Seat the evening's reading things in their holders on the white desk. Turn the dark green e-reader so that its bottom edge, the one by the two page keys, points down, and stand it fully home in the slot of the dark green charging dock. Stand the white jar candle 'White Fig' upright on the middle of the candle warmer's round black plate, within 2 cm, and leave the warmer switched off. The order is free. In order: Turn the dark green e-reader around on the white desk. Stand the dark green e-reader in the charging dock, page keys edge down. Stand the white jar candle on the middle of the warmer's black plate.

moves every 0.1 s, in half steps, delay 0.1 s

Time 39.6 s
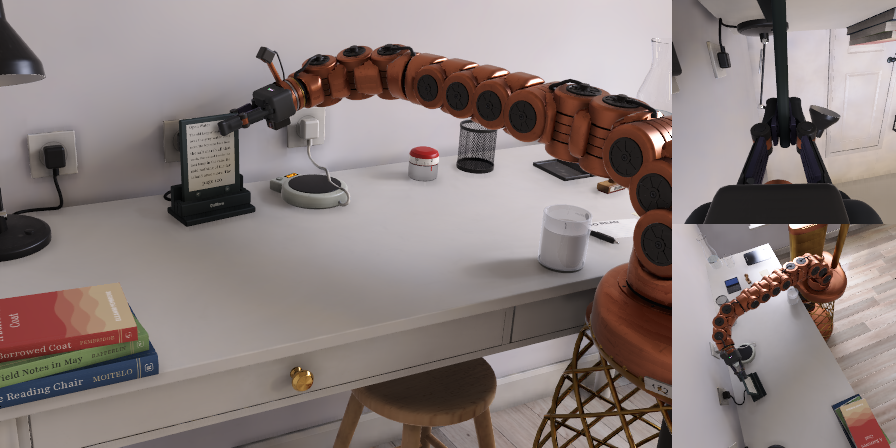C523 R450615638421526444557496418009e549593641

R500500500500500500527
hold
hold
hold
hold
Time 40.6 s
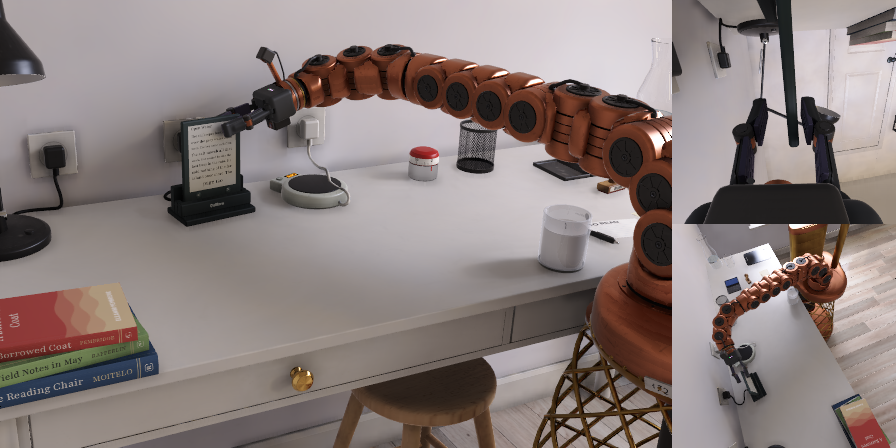C523 R450615638421526444557496418036e549593641

R542486528501500497515
R563478537501500493500
R571480529503496486518
R580482510508492466500
R585482491513490447509
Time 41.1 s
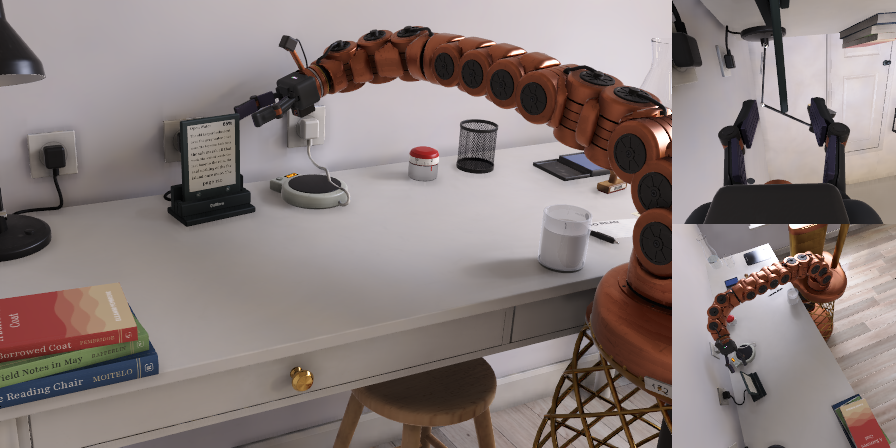C523 R464611645424532444557493418057e557584644

R590484476513492436500
R587490475512496435509
R579494472512498439500
R572494475510498446508
R573498472506500448500
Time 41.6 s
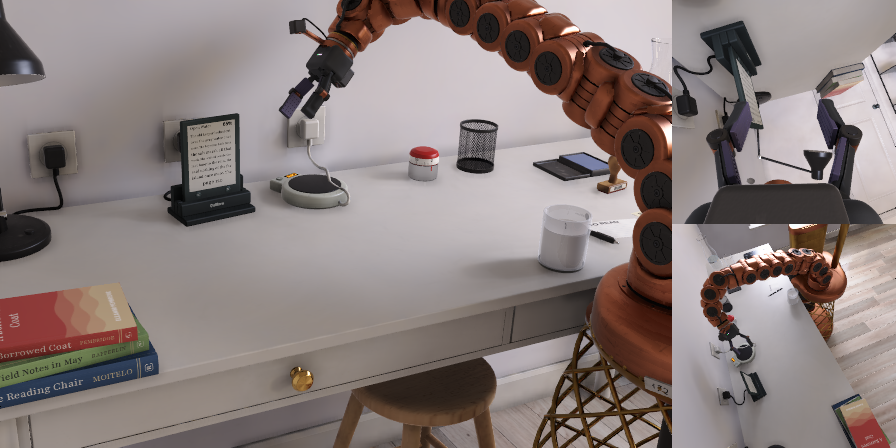C523 R485607639453571447551474418071e561559638

R577498471508504447511
R589494463511508442500
R598494460512512439513
R601496456512516439500
R603494455513520443509
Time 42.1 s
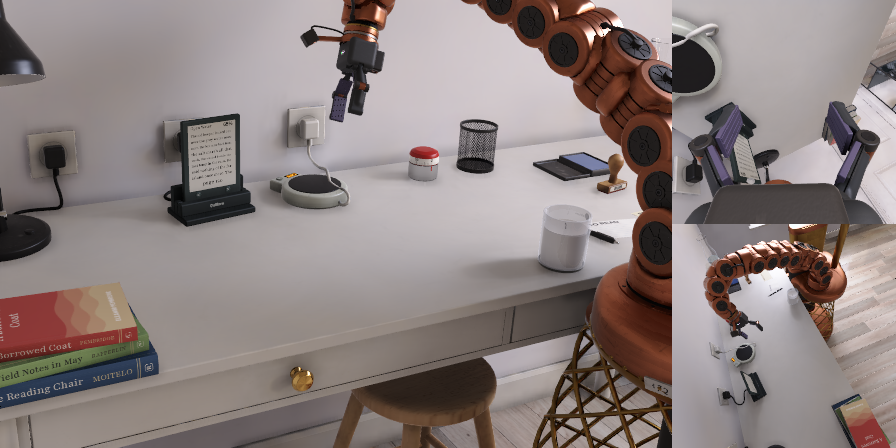C523 R508606631488589456528461412090e560543625

R603498455515524446500
R603498455514526449500
R598498455516528455500
R598500455516532459500
R600502454515534463500
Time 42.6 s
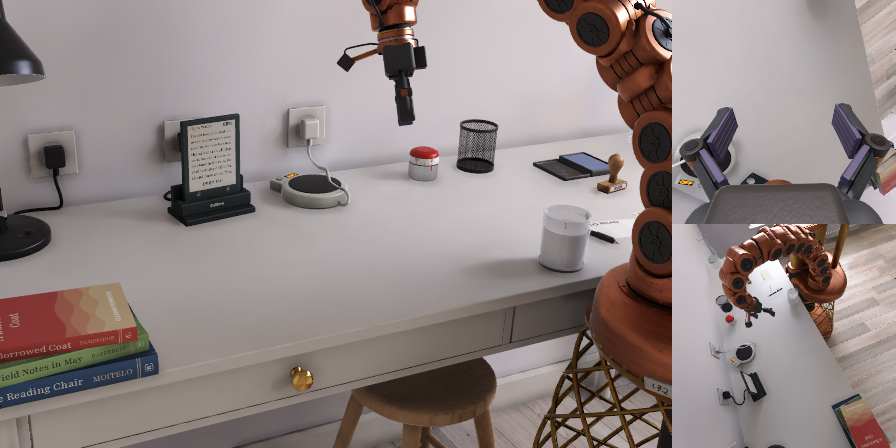C523 R534606619518593467490468406096e562529605

R600502454516536465500e511480417
R598504453516540472500e515484416
R598508455516542476500
R598510453515544479500
R597512451514548481500
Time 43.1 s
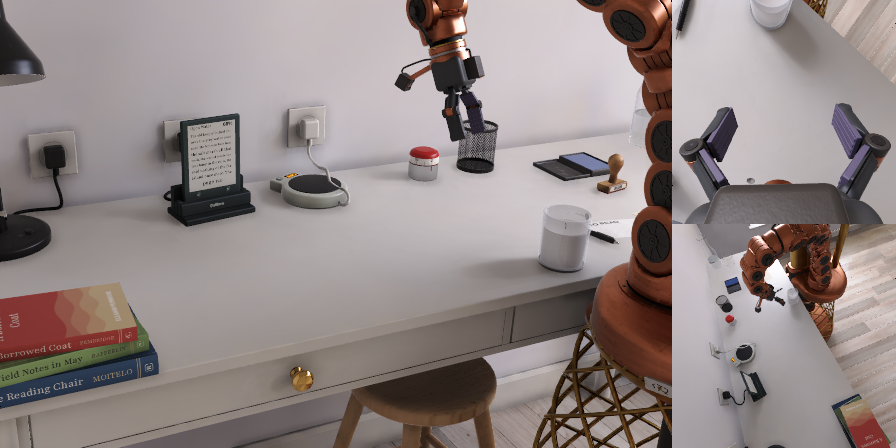C523 R563608606530591470448489415096e568522580

R595516452512550487500
R594520455511552489500
R592528456508556492500
R588534457504556494500e532516474
R575542462500556496500e526524494
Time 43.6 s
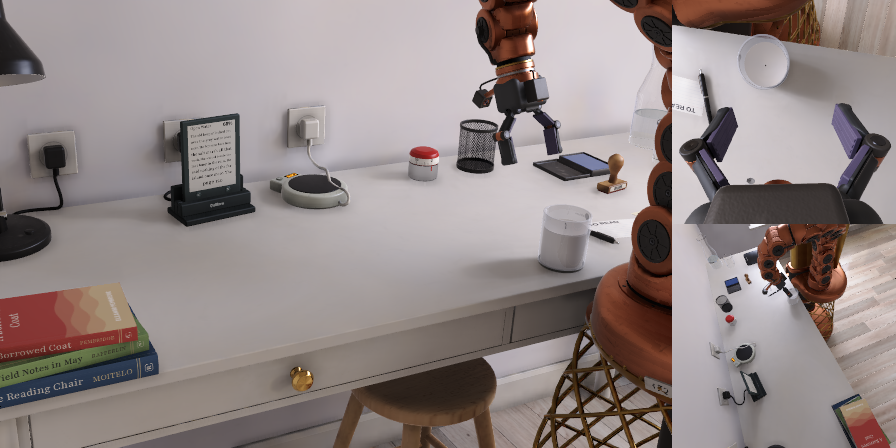C523 R585613595522591465416499445096e577521570

R560548473499552498500
R545546484497542499500
R530534488497530499500
R515520494
R504506498500504500500
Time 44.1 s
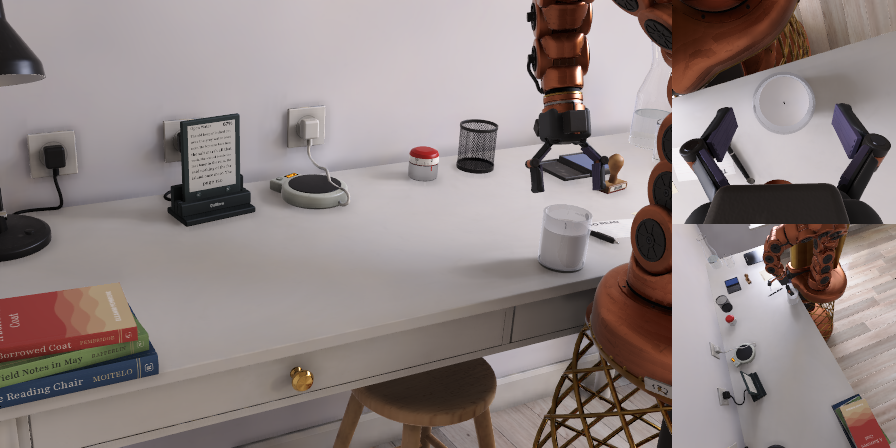C523 R598624589508590458402500480096e584526574

hold
hold
hold
hold
hold
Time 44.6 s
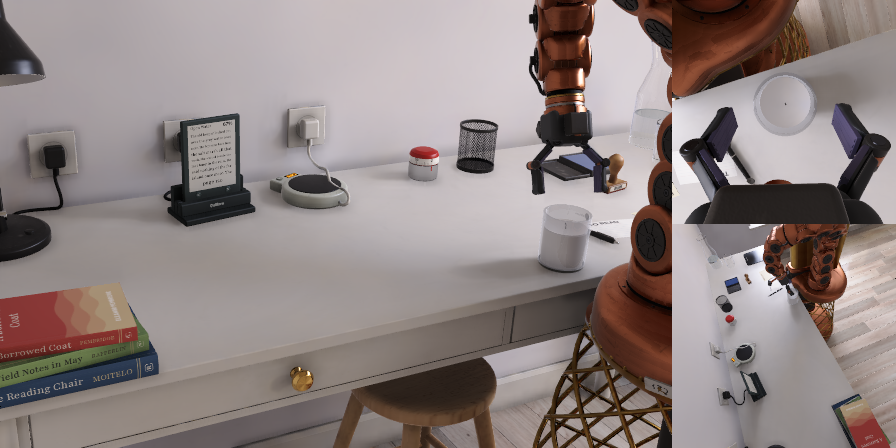C523 R597624589508590458402499481096e584526574

R500502500
hold
hold
hold
R500524496
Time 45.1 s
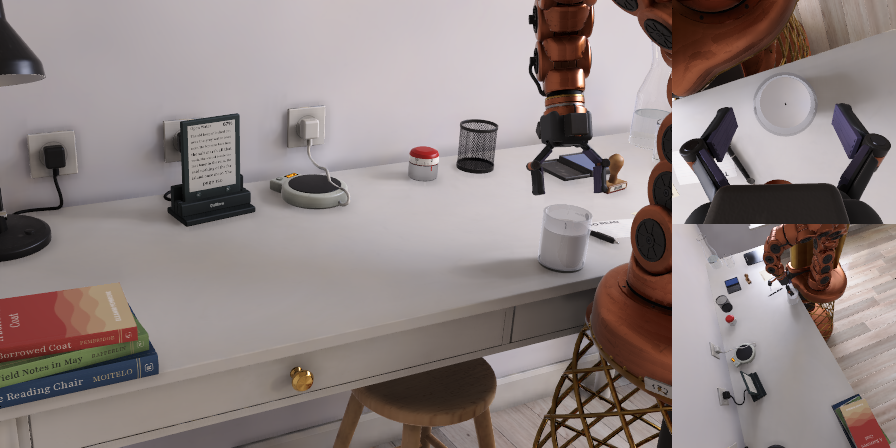C523 R597624589508590458402499480096e584526574

R501550491
R502566488
R503566492502500499500
R502556495
R500544496
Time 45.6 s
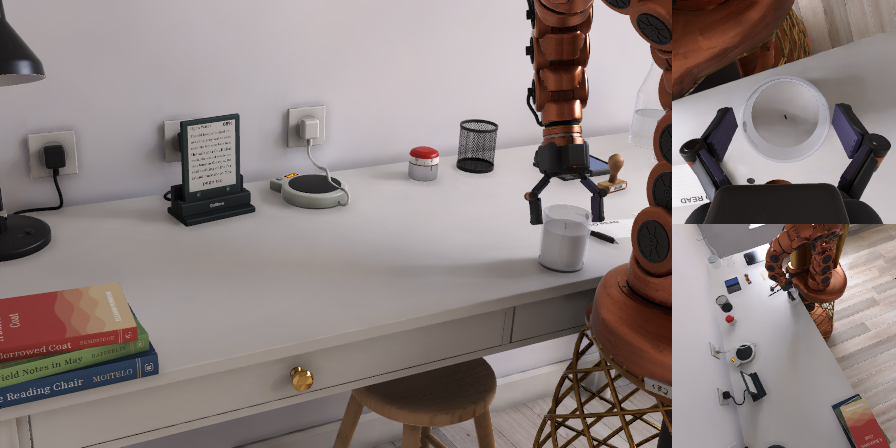C523 R598638587508590457402500481096e582532580

R501524497
hold
hold
R500500500500500500460
R499500498500500500460
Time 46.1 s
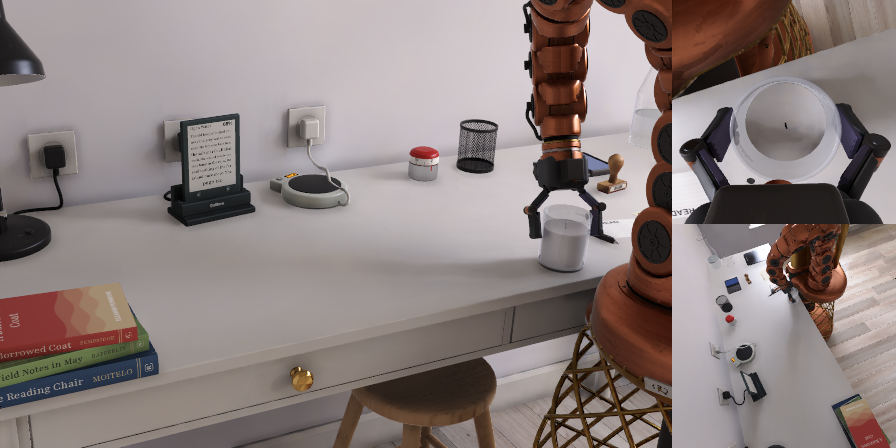C523 R598643587508590458402500480096e582536583

R500500500500500500460
R500498500500500500460
R500500500500500500460
R500500500500500500460
R500500500500500500490
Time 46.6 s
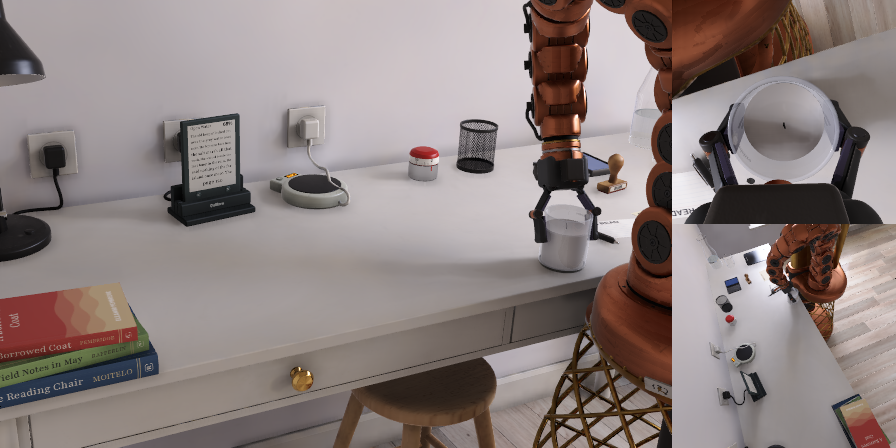C523 R598643587508590458402500480078e582535583

R500500500500500500490
R500500500500500500490e503496503
Re503496503
hold
hold
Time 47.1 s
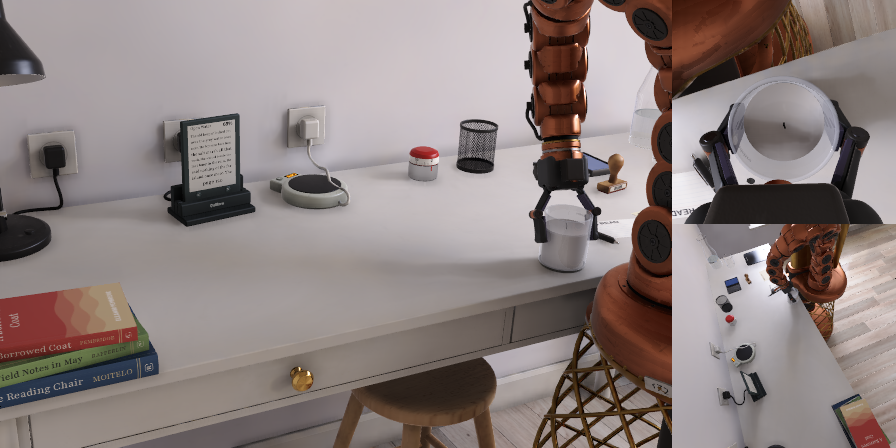C523 R598643587508590458402500480077e582535583

hold
hold
R496476502
R490448506
R470428517502504499500
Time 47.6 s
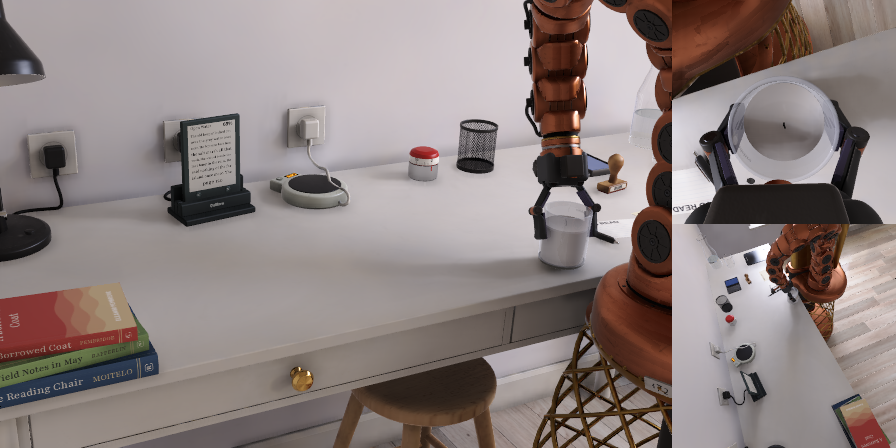C523 R597640587508590458402500480077e582534582

R452424531502508499500
R441436540504518498500e488478486
R441454540507528497500e489486494
R440468538509534496500e488492496
R440474538511538495500e487496495
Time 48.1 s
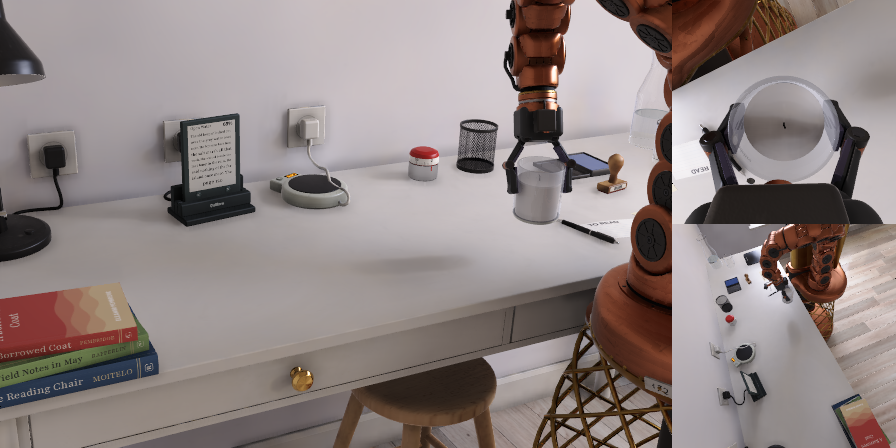C523 R584624595504592462400503495077e579528574

R442480537510538498500
R441482535510538498500
R440484538510538498500
R440486538508538499500
R441488540509538501500
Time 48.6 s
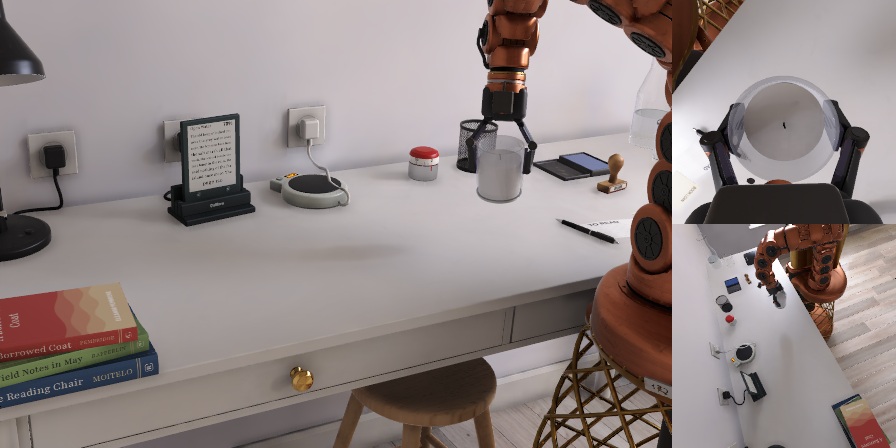C523 R569619605496595470404506529077e575528573

R439488540509538501500
R440490538507538501500
R440492538507540501500
R439492540507540501500
R438494539505538502500
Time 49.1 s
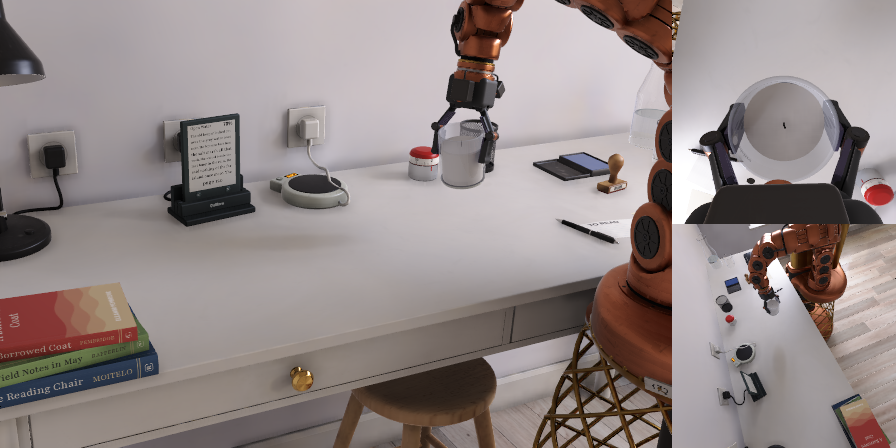C523 R552617616487597480422503562077e571530576

R440496538504538505500
R440496538504538505500
R440496538504540505500
R441498540505540507500
R439498540503540507500
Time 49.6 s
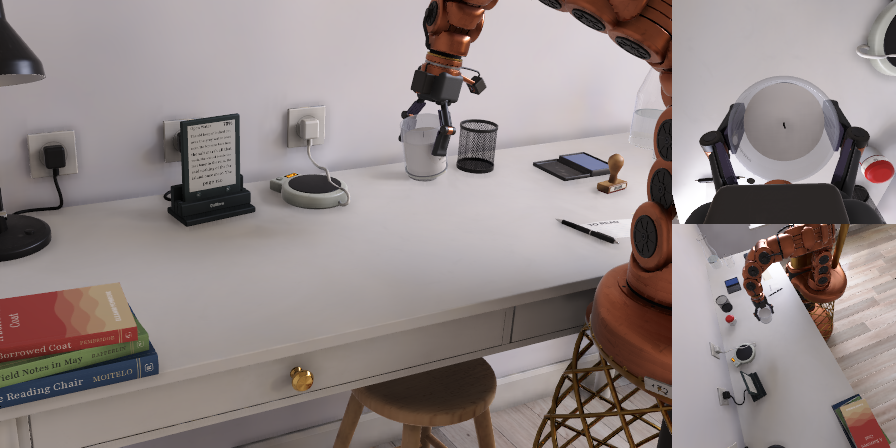C523 R538616624480597488445499583077e568531580

R438498539503538507500
R438500539501538508500
R441502540501538508500
R441502540501538508500
R440504538500540511500
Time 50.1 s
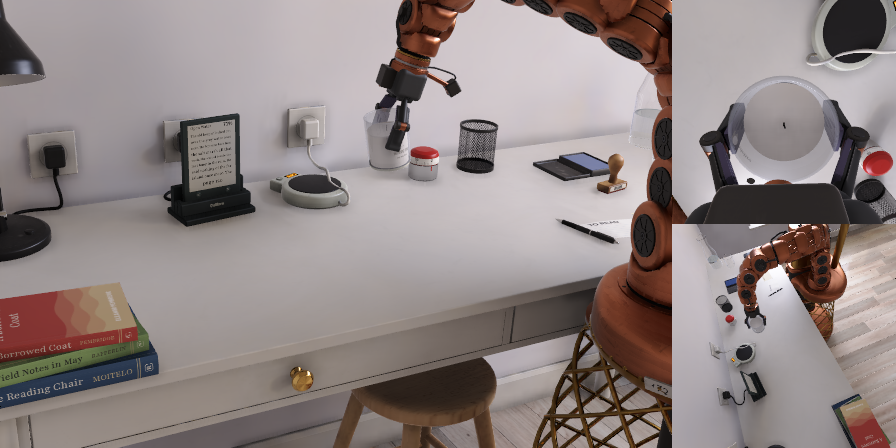C523 R522617634472596497476496597077e565535586

R438506539500538511500
R441508540498538512500
R442510539499538513500
R441512540499538513500
R438518539498536512500
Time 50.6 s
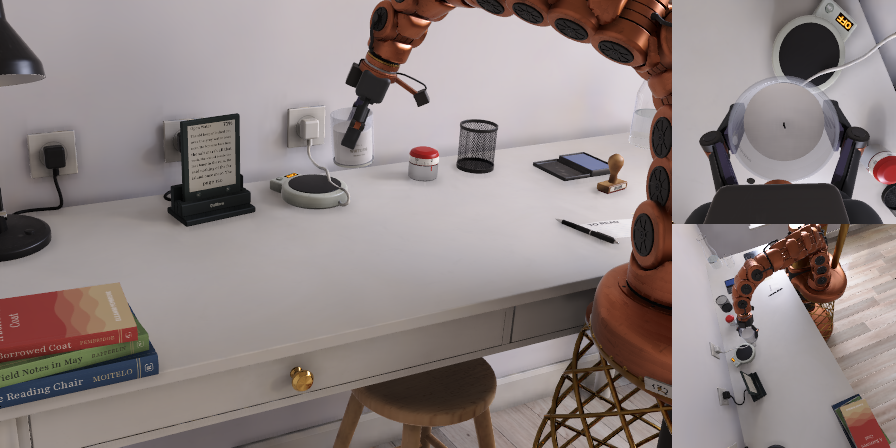C523 R506620644464593507510497599077e562540594

R437522541497534514500
R439534540498526512500
R444542538499516507500e483542554
R454540530e479534548
R470534521
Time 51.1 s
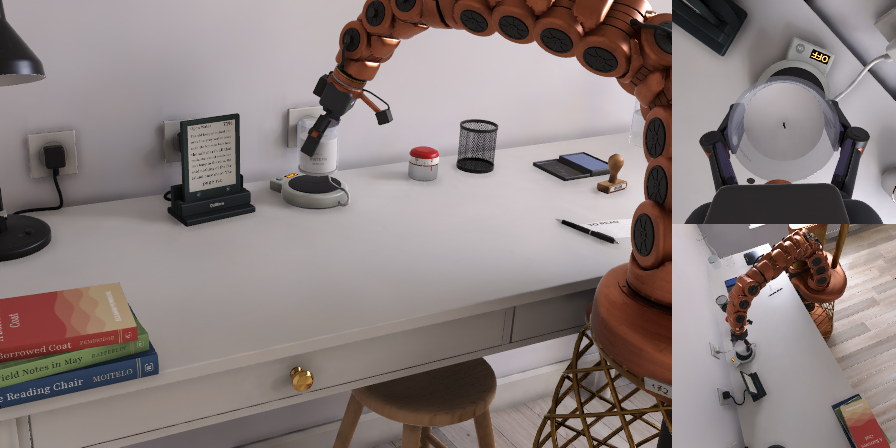C523 R491629654460591513532500595077e559550606

R485516511
hold
R501496502
hold
hold
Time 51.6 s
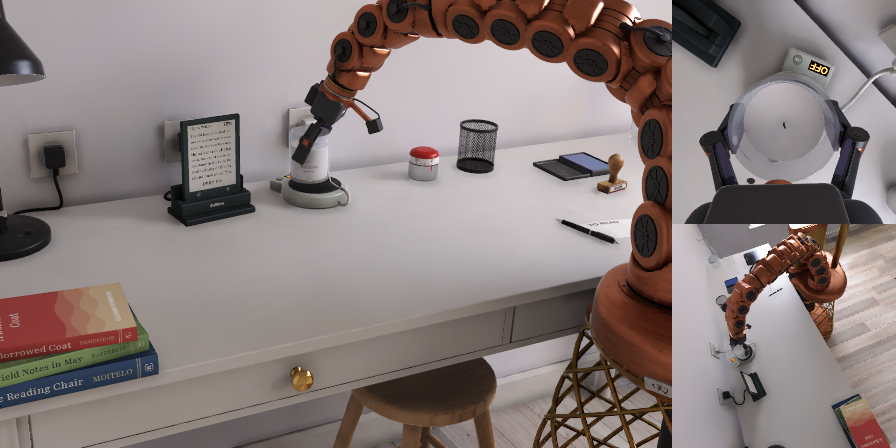C523 R488632656460591513532500595077e556554611

R500498500
R502504499
R501508497
R502508499
R502508499
